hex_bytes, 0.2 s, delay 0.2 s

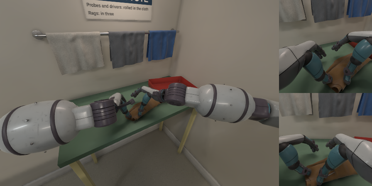R -18 389 485, -61 79 4, -26 -24 94, 119, tips 20 -18 149, 30 128 154, 5 130 155. L -79 402 460, 34 85 40, 42 24 -87, 85, tips 21 -5 154, 30 -110 154, 6 -111 154. Base. Head -17 33. Camera 438, 0 54 84, 100 0 0

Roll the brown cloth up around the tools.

80781581781E80D7D40008018278278008008008008008007F580E7FE8147F47F0466800800800800800800800800800800800800800800
